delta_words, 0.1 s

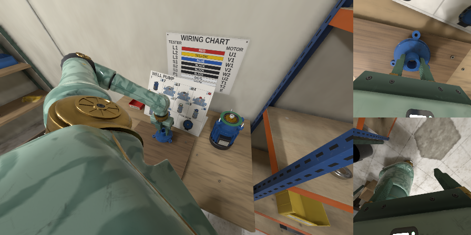R 329 611 -202, 0 100 -1, 47 -1 -88, 110. L -73 536 402, 0 100 -1, 92 0 -40, 36. Base. Head 55 46. Camera 598, 0 72 69, 100 0 0

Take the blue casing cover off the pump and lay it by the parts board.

R right 0 L left 1 down 15 near 1 tipaway 0 close 10 B500500500
